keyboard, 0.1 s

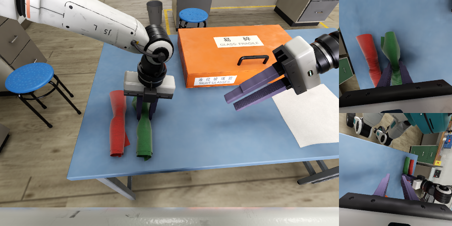R 169 317 258, -71 70 -6, -70 -71 -6, 42. L -84 440 299, -22 98 -2, 97 22 9, 26. Base. Head 0 55. Camera 461, 0 82 57, 100 0 0

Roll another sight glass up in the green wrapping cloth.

L> z11
